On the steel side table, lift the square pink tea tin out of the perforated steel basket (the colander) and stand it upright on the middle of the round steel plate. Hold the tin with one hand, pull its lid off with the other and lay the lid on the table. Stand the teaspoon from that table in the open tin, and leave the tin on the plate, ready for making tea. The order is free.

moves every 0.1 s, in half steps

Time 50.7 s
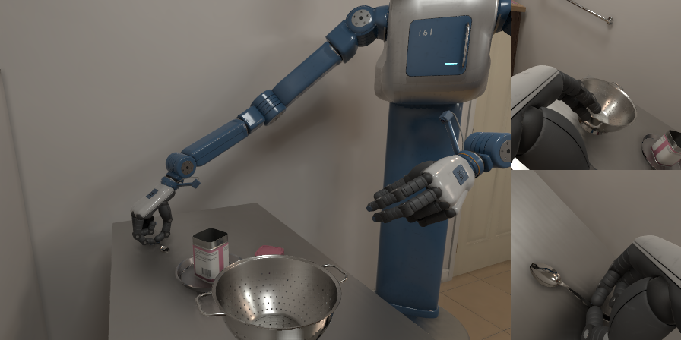C513 R413618506500600500422500437000t524554655i526577657m509562605r486557594l470555585e512510593 L568559431422553532538500592098t521493677i534374678m509374678r486443594l470445585e734529475

Rt501502498i501497498m500500498r500500498l500501498
Rm500500496r500500496l500500496
Rt500504499i500496499m500500495r500500496
Rt500504499i500497499m500500495r500500496l501501496
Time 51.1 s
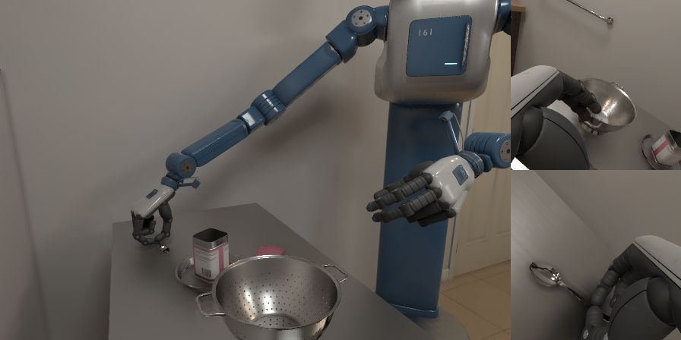C513 R413618506500600500422500437000t525554654i527576656m509562601r486557590l470555581e512511593 L568559431422553532538500592098t521493677i534374678m509374678r486443594l470445585e734529475

R504490502m500500496r500501496l501501497
R504484502m500500496
R504472502r499501497l500501498
R504462502
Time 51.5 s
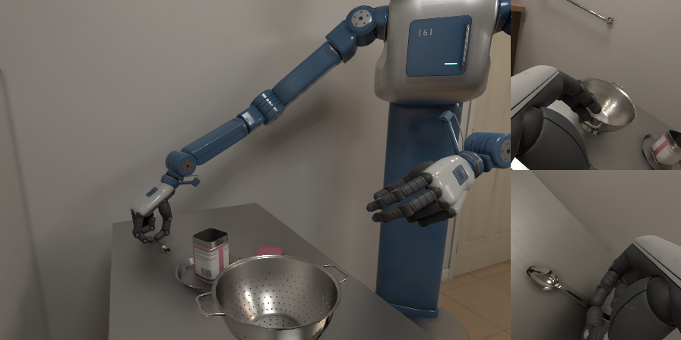C513 R413615506500600500422500437000t524554655i526576656m509562596r486558586l470557578e511510595 L568559431422553532538500592098t521493677i534374678m509374678r486443594l470445585e734529475

R504454502
R502446501
R504450502
R504456502
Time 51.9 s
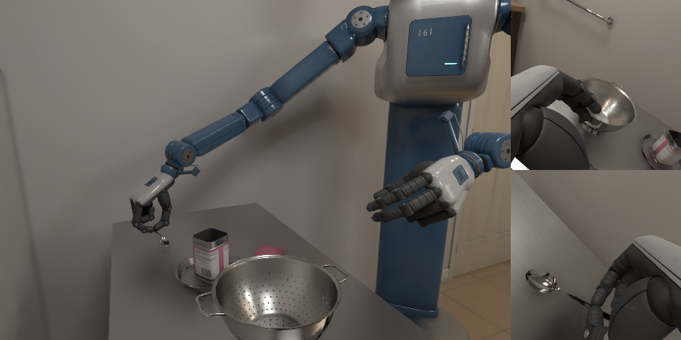C513 R413607506499600500422500437000t524555655i526575656m509562596r486558585l469558577e510507601 L568559431422553532538500592098t521493677i534374678m509374678r486443594l470445585e734529475

R504470502
R504484502
hold
hold
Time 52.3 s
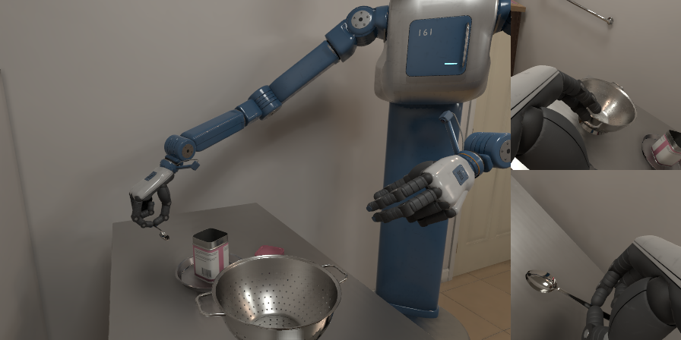C513 R413603506500600500422500437000t524555655i526575656m509562596r486558585l469558577e509506603 L568559431422553532538500592098t521493677i534374678m509374678r486443594l470445585e734529475

hold
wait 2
R503496503
hold
hold
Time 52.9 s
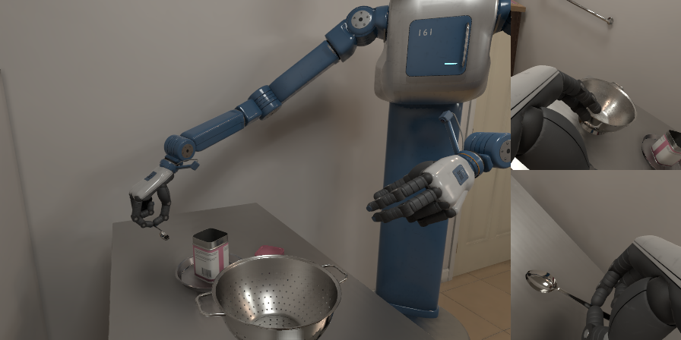C513 R413603506500600500422500437000t524555655i526575656m509562596r486558585l469558577e509506603 L568559431422553532538500592098t521493677i534374678m509374678r486443594l470445585e734529475

hold
R521474483507490508500
R541452464516480518500
R555432446523470526500
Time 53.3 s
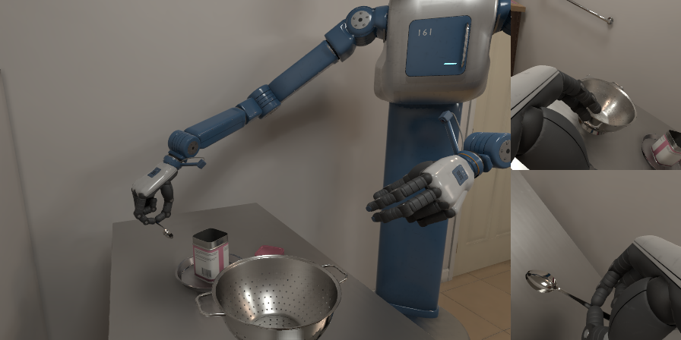C513 R417597502491599507428498430000t524555655i526575656m509562596r486558585l469558577e508505605 L568559431422553532538500592098t521493677i534374678m509374678r486443594l470445585e734529475

R562428440527466528500
R563424438528464530500
R565424439525464531500
R565426439523464532500t501504498r500501499
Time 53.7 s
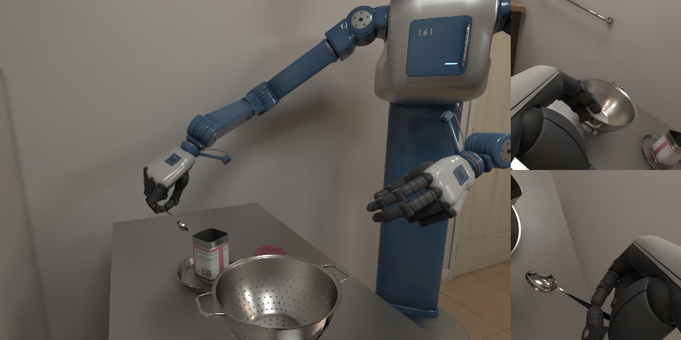C513 R427584492469593518446498416000t524555655i526575656m509562596r486558585l469558577e506502606 L569559431422553533538500592098t521493677i534374678m509374678r486443594l470445585e734529475

R566426442522464534500
R565426444519464535500
R565428444517464536500
R564430446513464539500
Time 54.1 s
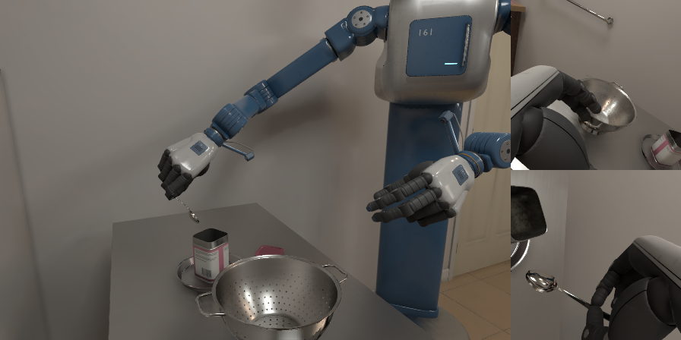C513 R440567479438577518472500404000t524555655i526575656m509562596r486559585l469558577e505500605 L568559431422553532538500592098t521493677i534374678m509374678r486443594l470445585e734529475

R565432444510464540500
R568442443509464539500
R572458438509464539500
R574484434505466537500e516526474
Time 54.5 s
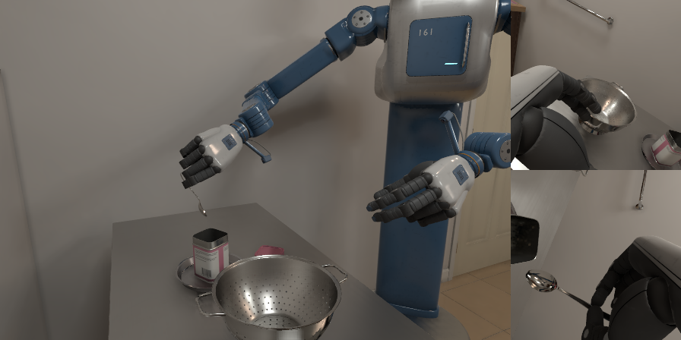C513 R450556467419558505494501400000t524555655i526575656m509562596r486559585l469558577e505501604 L568559431422553532538500592098t521493677i534374678m509374678r486443594l470445585e734529475

R571504435500470533500e521536472
R558512449498476528500
R543510463497482521500
R524502480500488511500
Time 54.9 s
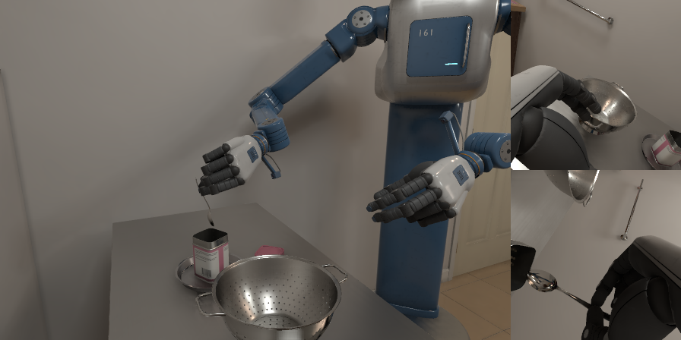C513 R462557455409539489512501401000t524555655i526575656m509562596r486559585l469558577e510507600 L568559431422553532538500592098t521493677i534374678m509374678r486443594l470445585e734530475

hold
hold
hold
hold
hold
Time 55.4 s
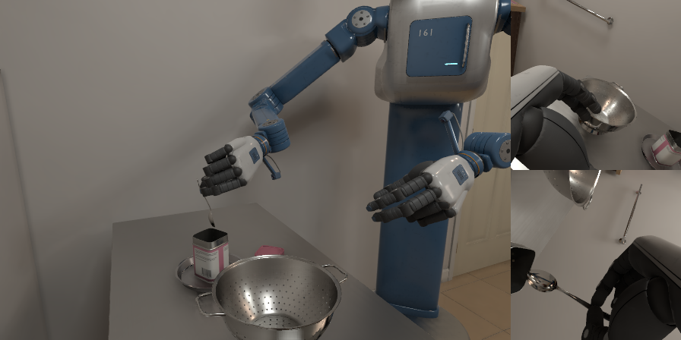C513 R462557454409539488514502401000t524555655i526575656m509562596r486559585l469558577e510508600 L568559431422553532538500592098t521493677i534374678m509374678r486443594l470445585e734530475

R502498501
hold
R502498501
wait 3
R498518499497502501500
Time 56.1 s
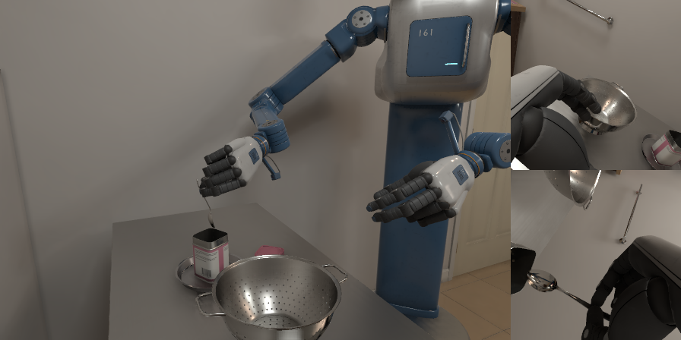C513 R462557454409539488513502401000t524555655i526575656m509562596r486559585l469558577e510508600 L568559431422553532538500592098t521493677i534374678m509374678r486443594l470445585e734530475

R494542499496502500500
R499570502
R505580502
R512586503
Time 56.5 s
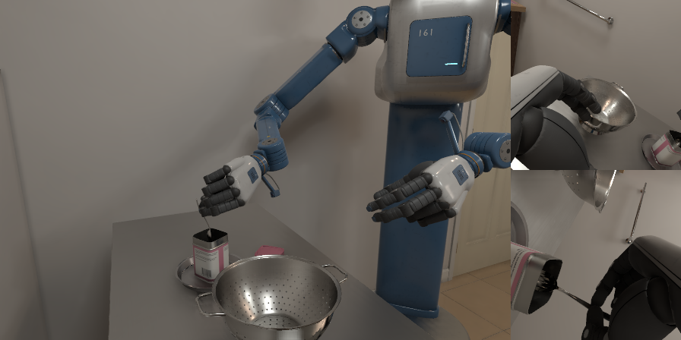C513 R461570454409539489512500401000t524555655i526575656m509562596r486559585l469558577e515514598 L568559431422553532538500592098t521493677i534374678m509374678r486443594l470445585e734530475

R512580503e538538480
R512566503e531530481
R510546502e523522482
R506522501e513512486
